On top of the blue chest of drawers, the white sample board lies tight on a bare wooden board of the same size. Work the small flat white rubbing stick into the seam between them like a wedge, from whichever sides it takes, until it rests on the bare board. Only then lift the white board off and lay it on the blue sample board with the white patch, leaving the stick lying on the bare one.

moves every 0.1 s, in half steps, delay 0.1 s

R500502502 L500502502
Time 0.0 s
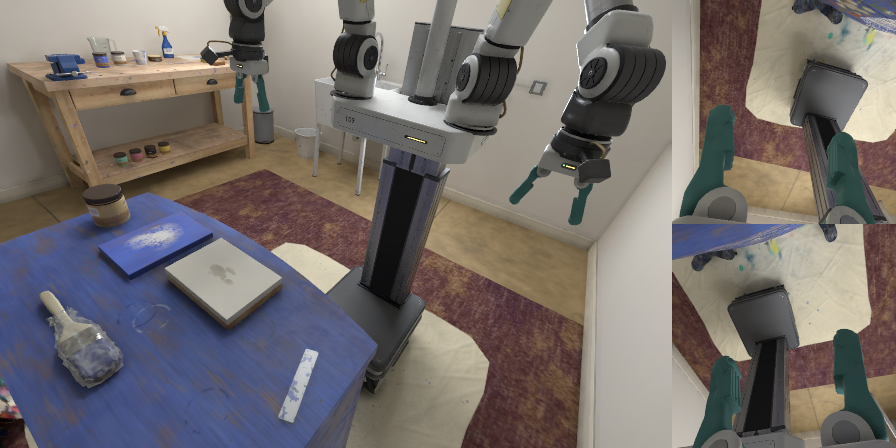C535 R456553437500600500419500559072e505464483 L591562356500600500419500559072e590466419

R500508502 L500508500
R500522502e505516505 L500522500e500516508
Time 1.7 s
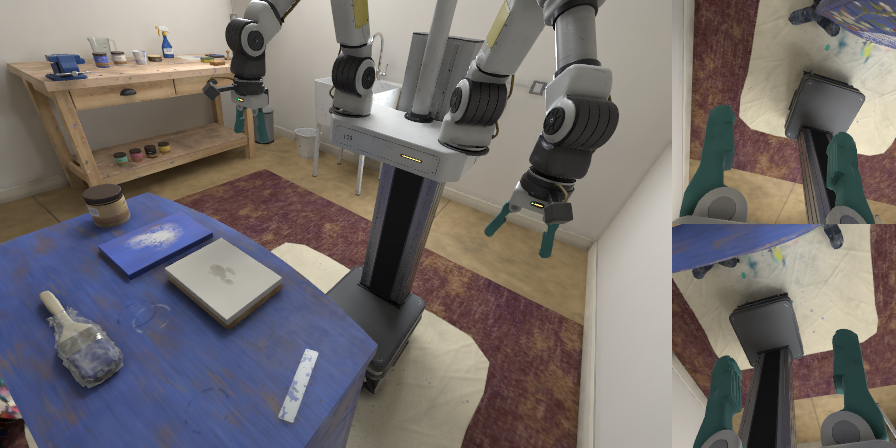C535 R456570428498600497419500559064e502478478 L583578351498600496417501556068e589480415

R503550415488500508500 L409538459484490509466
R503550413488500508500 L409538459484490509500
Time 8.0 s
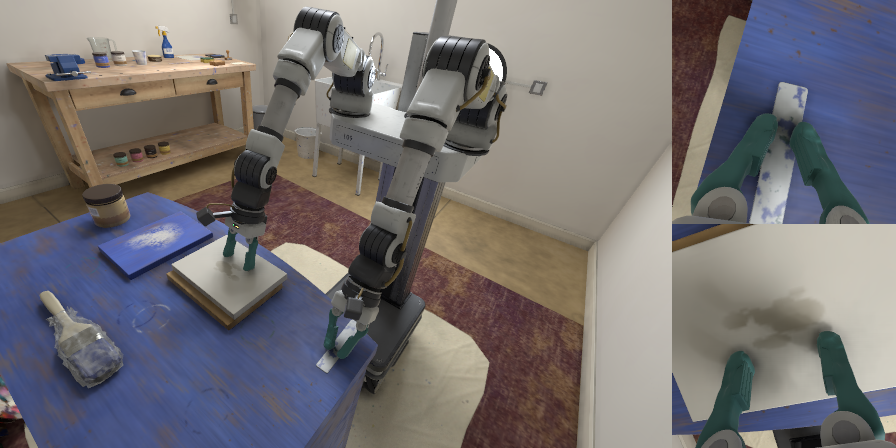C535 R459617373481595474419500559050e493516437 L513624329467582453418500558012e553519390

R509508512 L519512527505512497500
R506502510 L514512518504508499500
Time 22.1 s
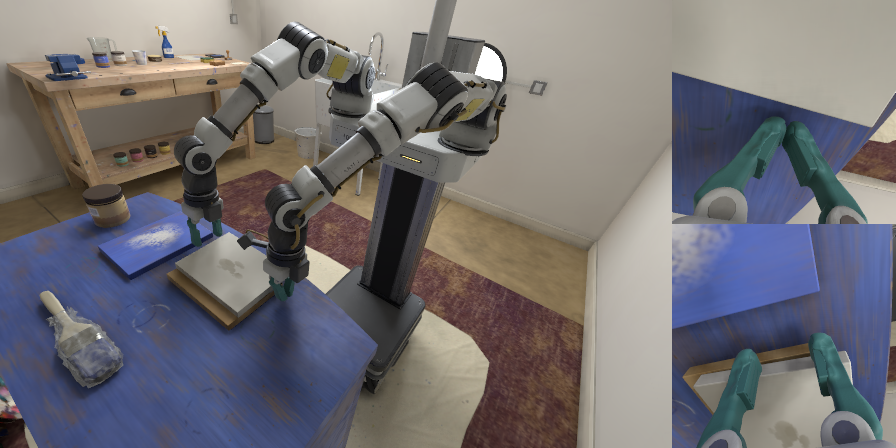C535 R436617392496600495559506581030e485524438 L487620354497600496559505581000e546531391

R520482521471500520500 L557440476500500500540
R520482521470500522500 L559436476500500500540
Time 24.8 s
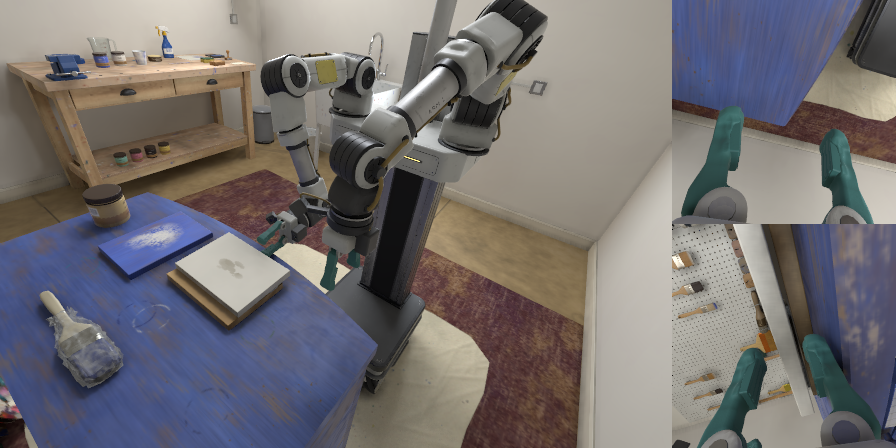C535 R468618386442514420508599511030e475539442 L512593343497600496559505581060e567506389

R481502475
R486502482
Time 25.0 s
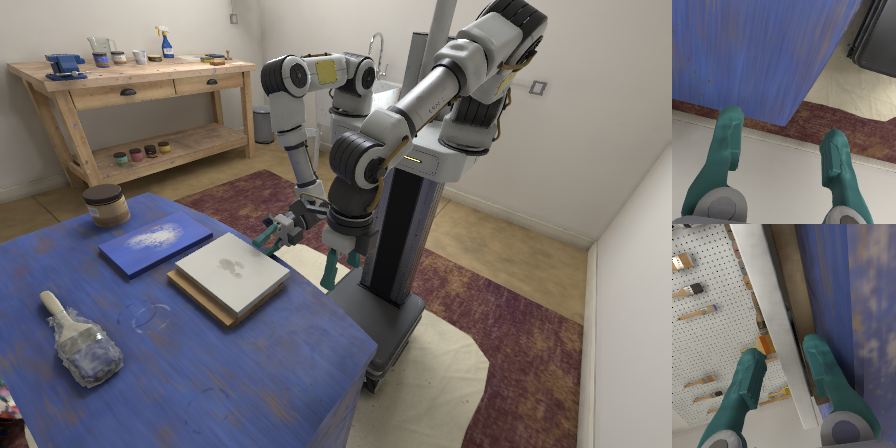C535 R466618383442514420508599511030e475540442 L512593343497600496559505581060e567506389

R492502490
hold
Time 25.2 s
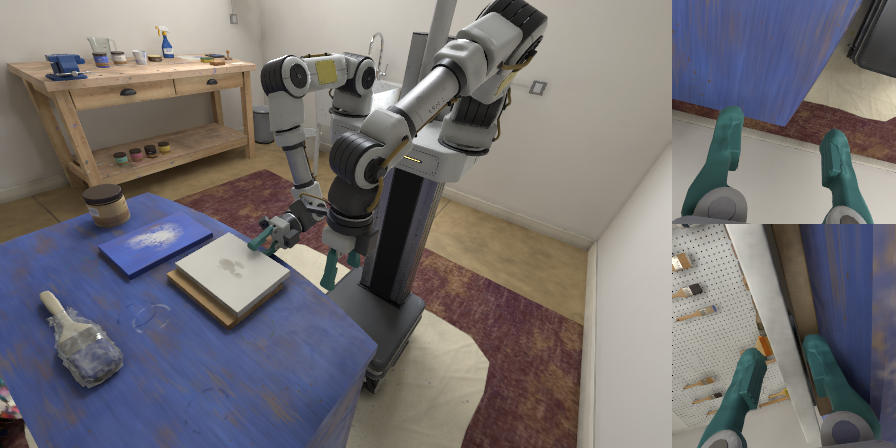C535 R464618381442514420508599511030e475540442 L511593343497600496559505581060e567506389

hold
R502500502500500500470
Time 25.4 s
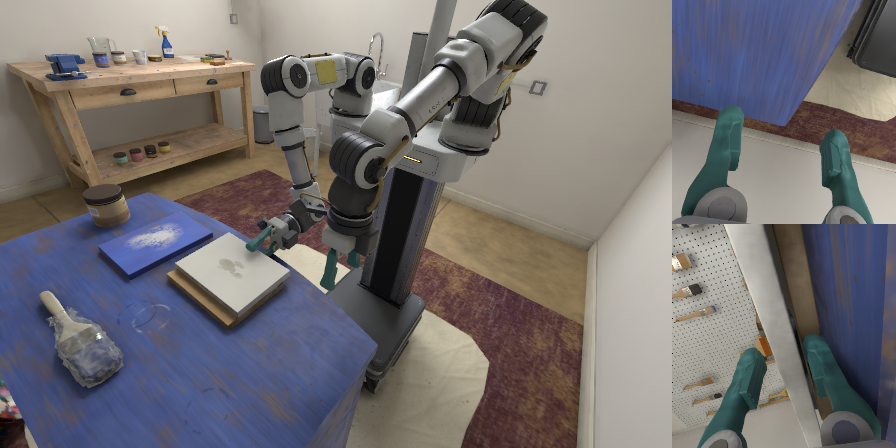C535 R464618380442514420508599511030e475540442 L512593343497600496559505581060e567506389

hold
hold
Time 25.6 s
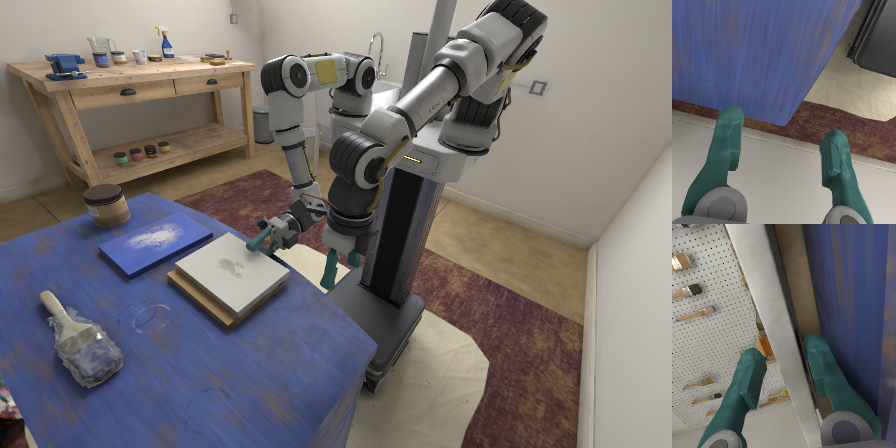C535 R464618380442514420508599511030e475540442 L512593343497600496559505581060e567506389

hold
hold
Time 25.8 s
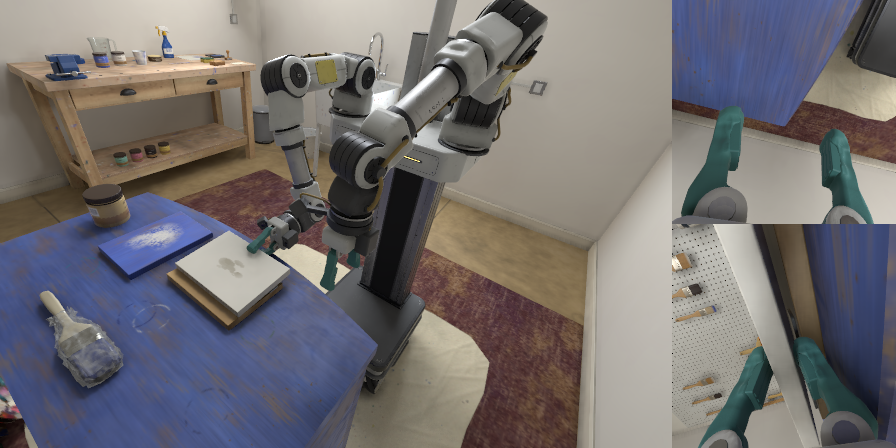C535 R464618380442514420508599511015e475539442 L511593343497600496559505581060e567506389

hold
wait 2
R500492500498500502500
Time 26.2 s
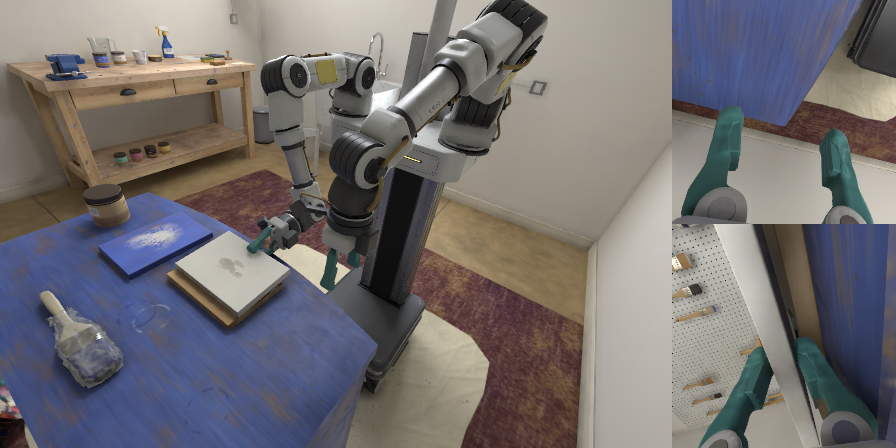C535 R464618380442514420508599511015e475540442 L512593343497600496559505581060e567506389

R500480502495500503500
R492468508493500505500
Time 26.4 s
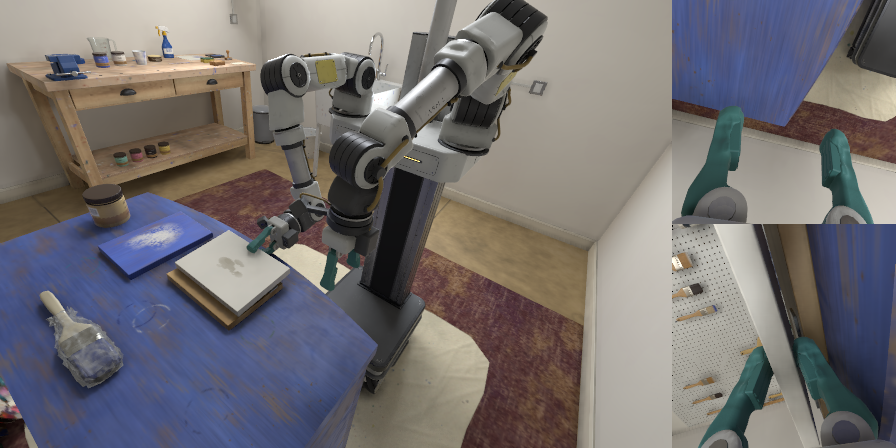C535 R464617380442513420508599511015e475539442 L511593343497600496559505581060e567506389

R482464516490500506500
R464470531e488460516
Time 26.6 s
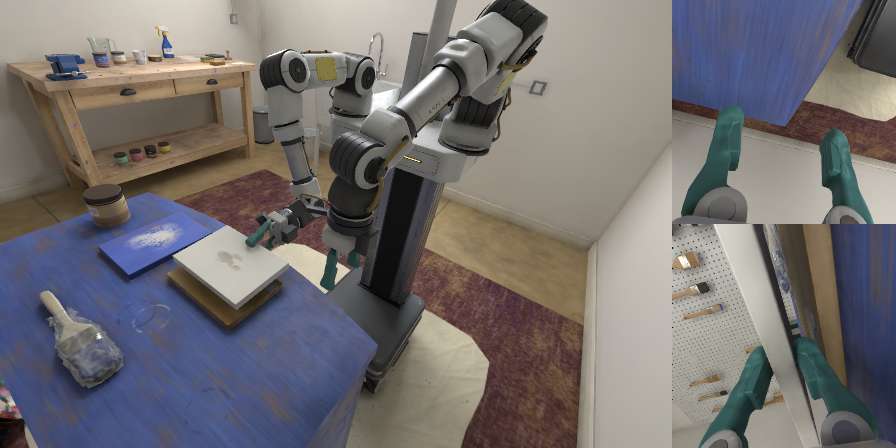C535 R463613381441510420506599508015e475537442 L512593343497600496559505581060e567506389

R449482544
R434492555
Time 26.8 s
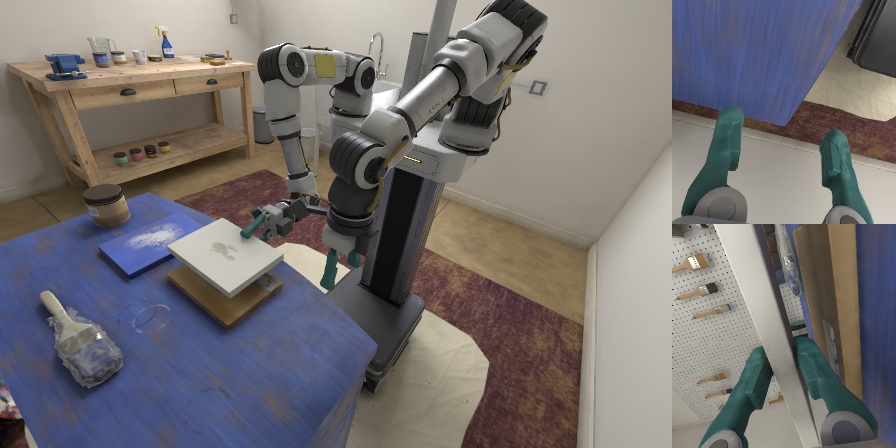C535 R459610385442508419505600506015e473534444 L512593343497600496559505581060e567506389

R429500560
R426504563
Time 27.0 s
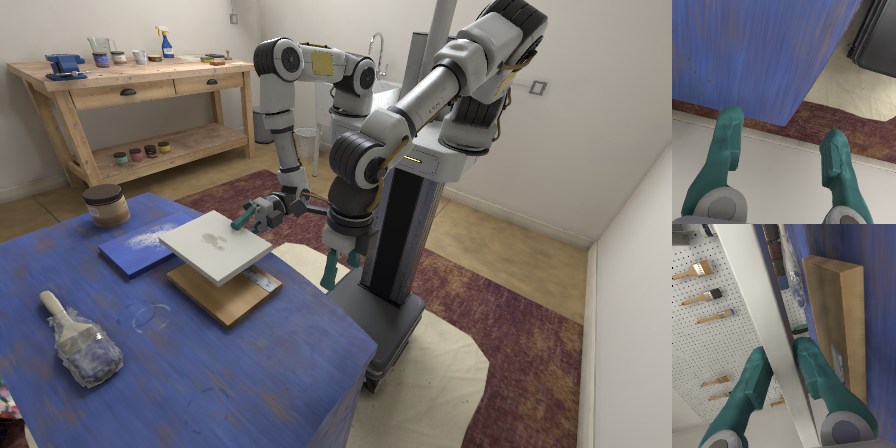C535 R451610391442508419505600506015e471532446 L512593343497600496559505581060e567506389

R426504563
R427504561498502502500
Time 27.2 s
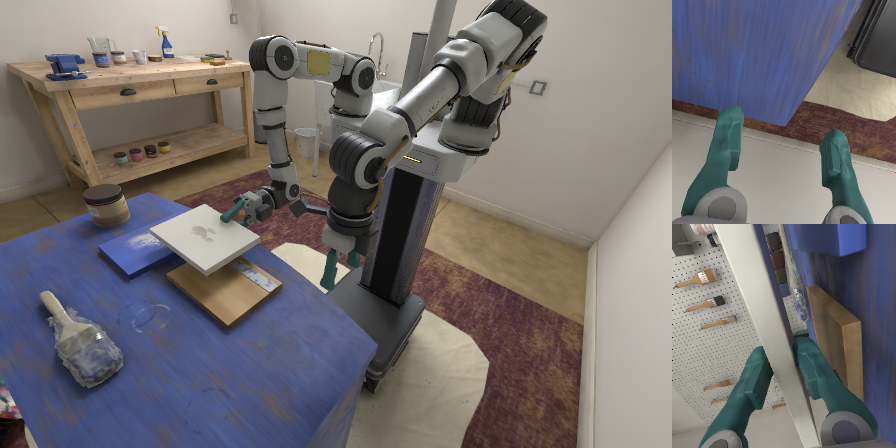C535 R444610397442508419505600506015e467531450 L511593343497600496559505581060e567506389

R429504562
R436506557
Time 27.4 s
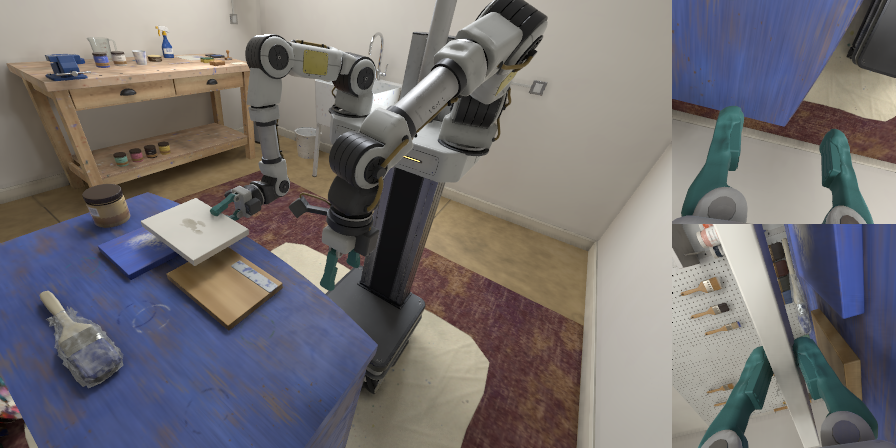C535 R436611403441507419505600506015e464531454 L511593343497600496559505581060e567506389

R443510551
R454516539
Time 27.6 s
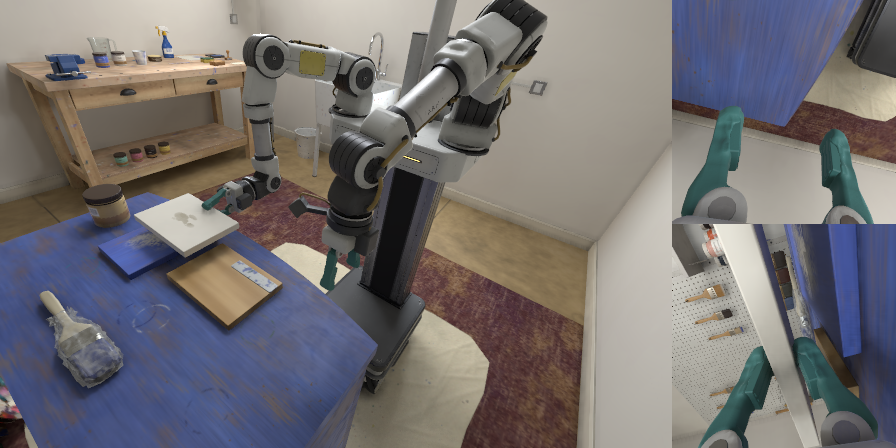C535 R429611409441507419505600506015e462531457 L511593343497600496559505581060e567506389

R467520529502502500500
R477518519
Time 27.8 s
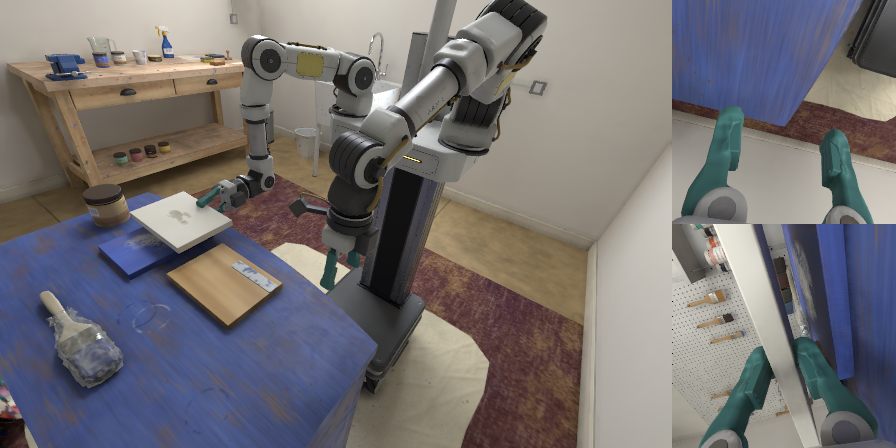C535 R424613413441507419505600506015e460532460 L511593343497600496559505581060e567506389

R486516515
R494508507500500500500
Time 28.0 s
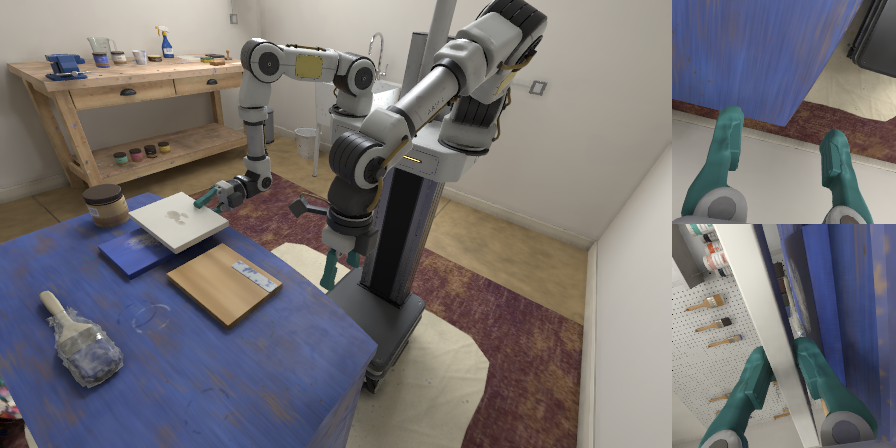C535 R422615415441508420505600507015e459534461 L511593343497600496559505581060e567506389

hold
R502500500
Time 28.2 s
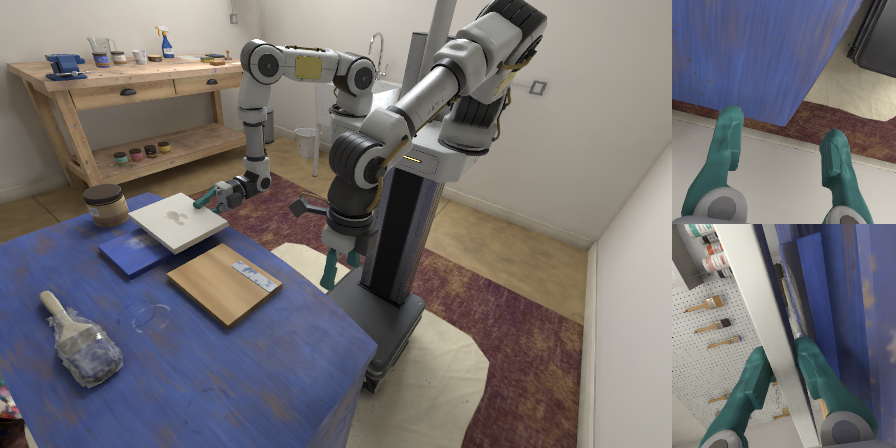C535 R422615415441509420505600507015e459535461 L511593343498600496559505581060e567506389

hold
hold
R502506500500498500500
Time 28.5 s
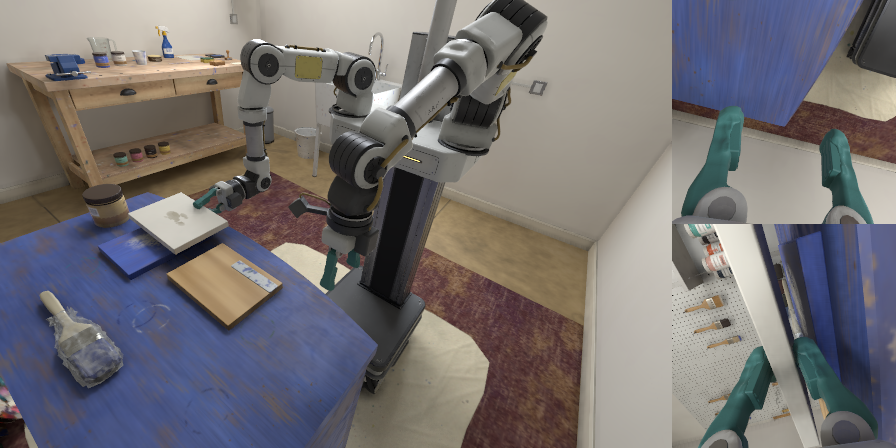C535 R422616415441509420505600507015e459535461 L511593343498600496559505581060e567506389

R502510500502498498500
R502512500505498497500
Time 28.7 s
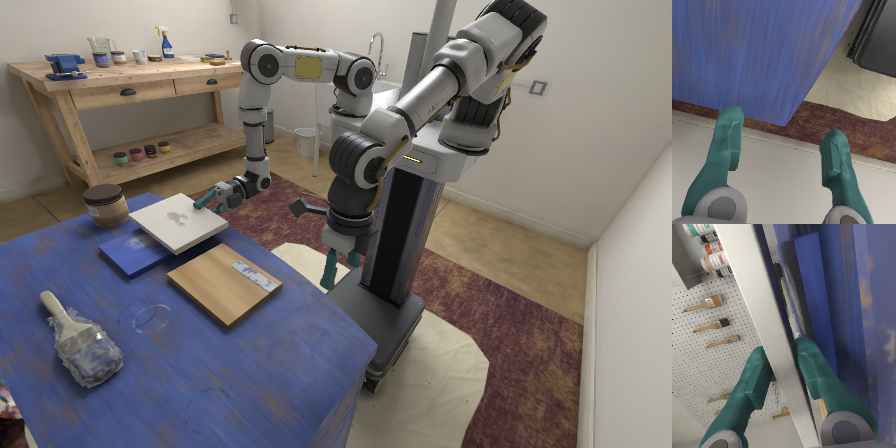C535 R422616415442510419506600508015e459535461 L511593343497600496559505581060e567506389

R500510502507500495510e508480492
R500508502505500497507e505484495
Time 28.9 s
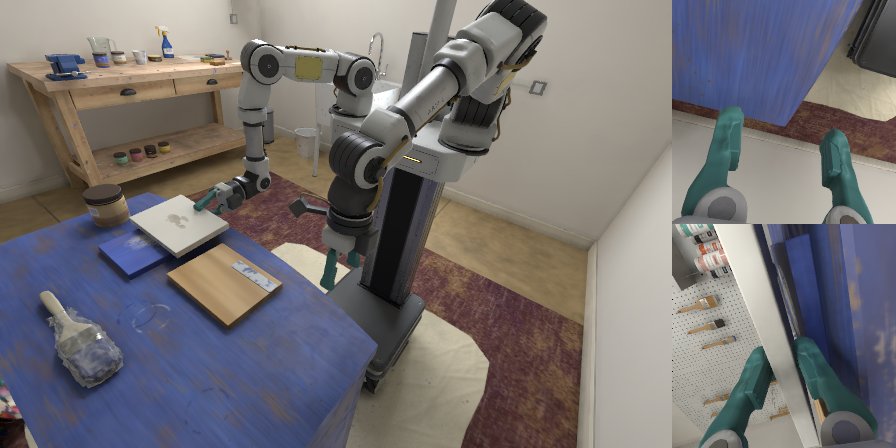C535 R422617415442513419507599510015e459535461 L511593343498600496559505581060e567506389

R502504500500500500514e502488498
R502504500
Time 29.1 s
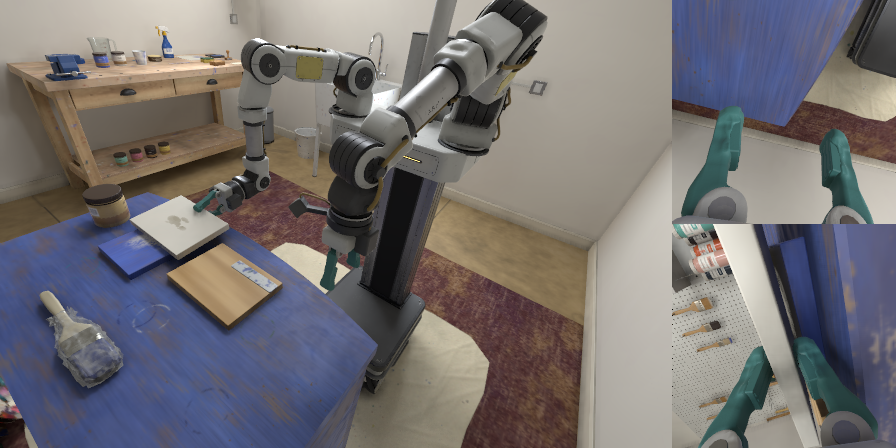C535 R422618415442514420508599512015e459534460 L511593343497600496559505581060e567506389

hold
R500504502
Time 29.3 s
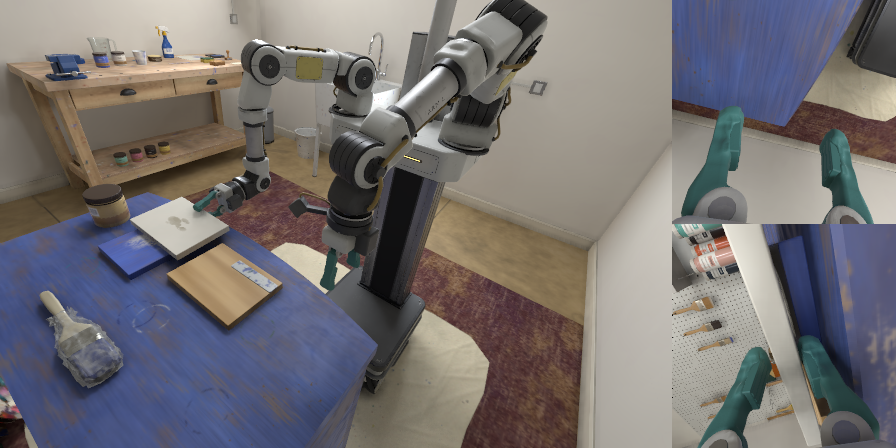C535 R422618415442514420508599511022e459535460 L511593343498600496559505581060e567506389

R500504502
R500506502
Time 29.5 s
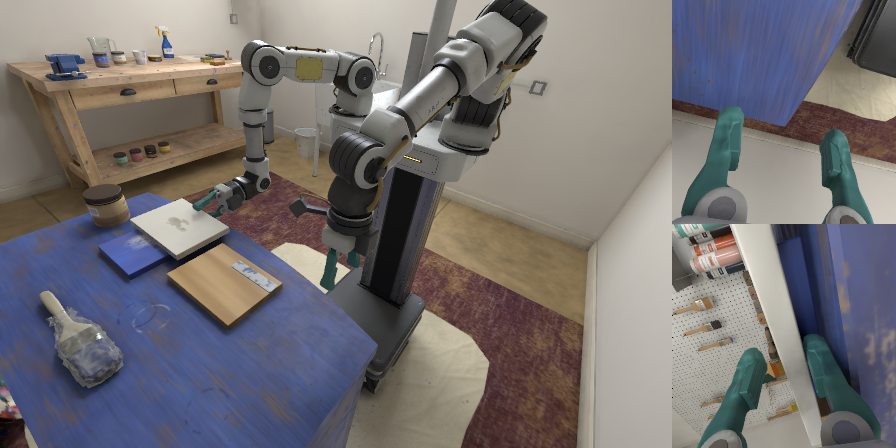C535 R422619415442514420508599511029e459535460 L511593343498600496559505581060e567506389

R502506500
R502506500
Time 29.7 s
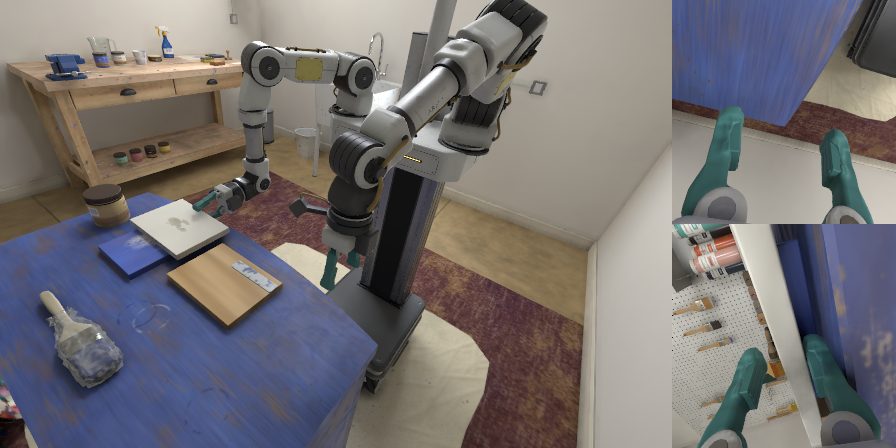C535 R422619415442514420508599511029e459536460 L511593343497600496559505581060e567506389

R502502500
hold
hold
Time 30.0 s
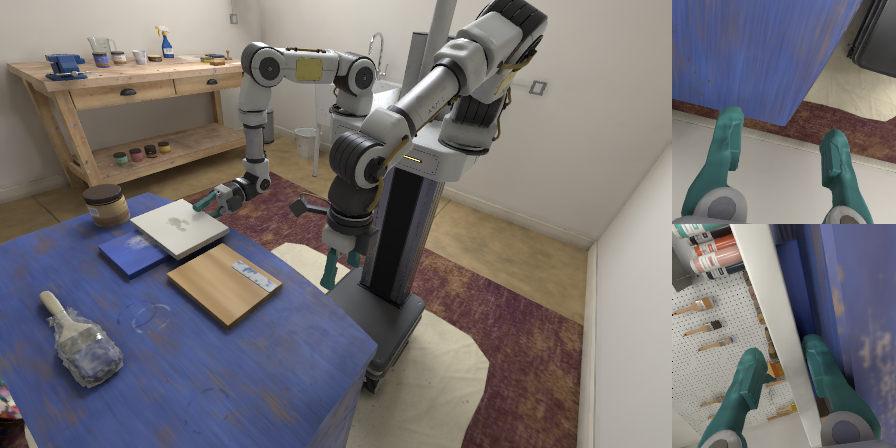C535 R422619415442513420508599511029e459536460 L511593343497600496559505581060e567506389

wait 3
R506502508
R511502515
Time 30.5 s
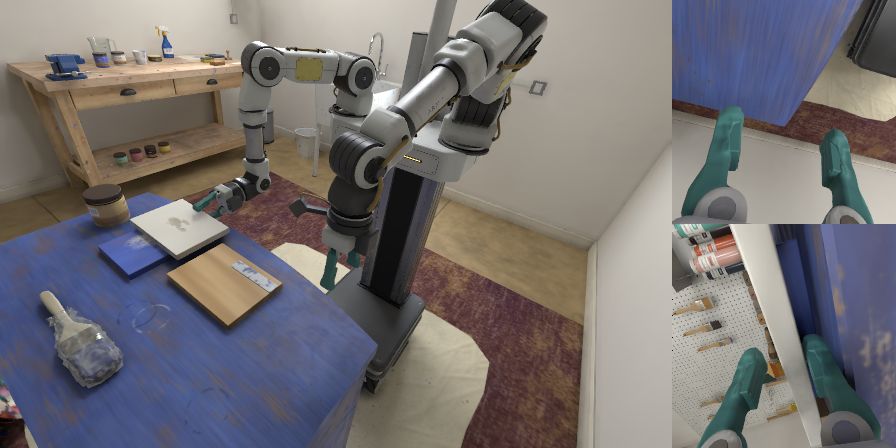C535 R422619415442514420508599511029e459536460 L511593343497600496559505581060e567506389

R516502522
R517502524
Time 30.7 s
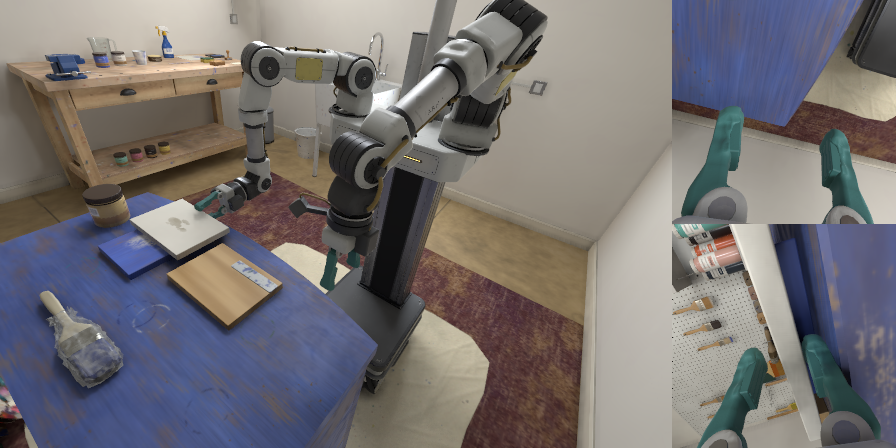C535 R423619417442514420508599511029e459536460 L511593343497600496559505581060e567506389

R517502524
R514500520
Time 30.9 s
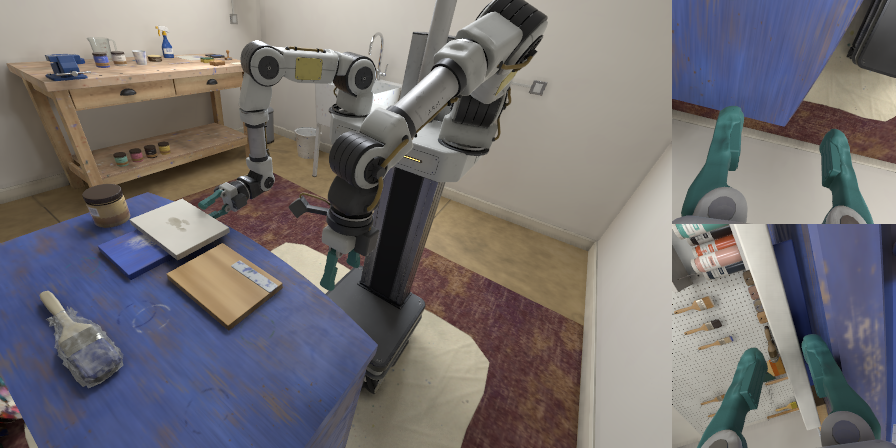C535 R425619419442514420508599511029e459536461 L511593343497600496559505581060e567506389

R510502510
R503502503
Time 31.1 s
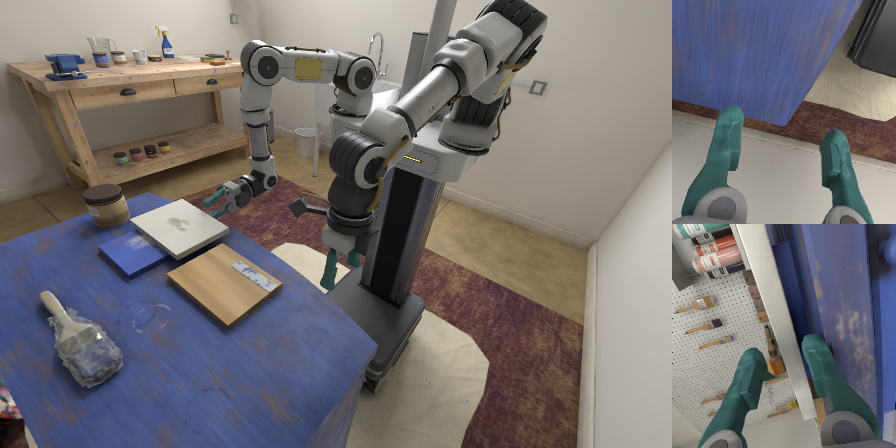C535 R426619421442514420508599511029e458535461 L511593343497600496559505581060e567506389

hold
hold
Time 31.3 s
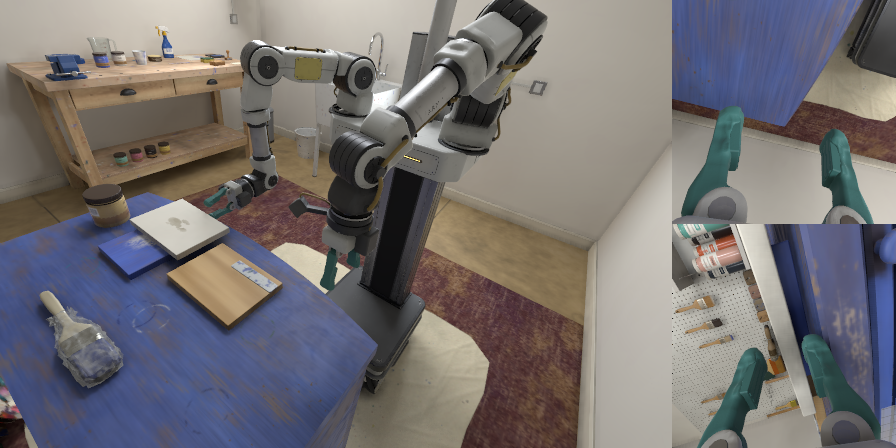C535 R427619422442514420508599511029e458535461 L511593343497600496559505581060e567506389

hold
R498492498503500497500
R495482493507502495500
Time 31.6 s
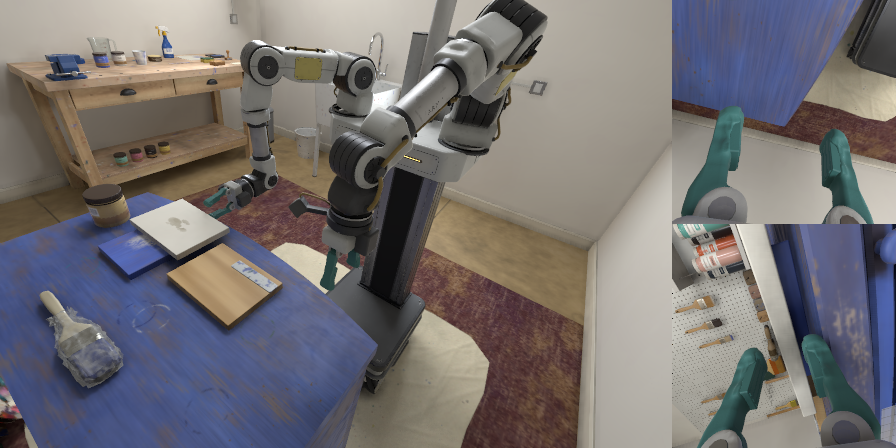C535 R426619422442514420508599511029e458535461 L511593343497600496559505581060e567506389

R496478491507502495500
R496480491507500495500
